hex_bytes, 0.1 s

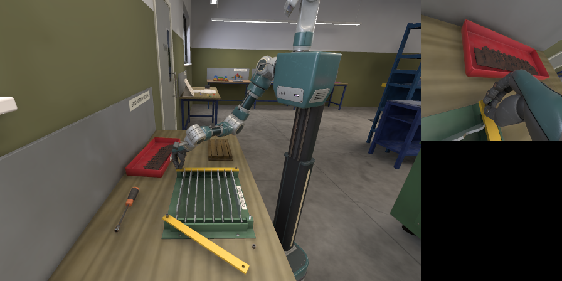R -150 494 855, -1 100 1, -77 -1 64, 0, tips 14 38 124, 24 53 125, 6 53 125, -10 42 56, -22 42 51. Base. Camera 553, 1 38 93, 100 -2 0

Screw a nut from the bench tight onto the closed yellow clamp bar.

7F67FF8037F880B8E4FFF80080080080980A80F8008008007F480B803800800800800800800
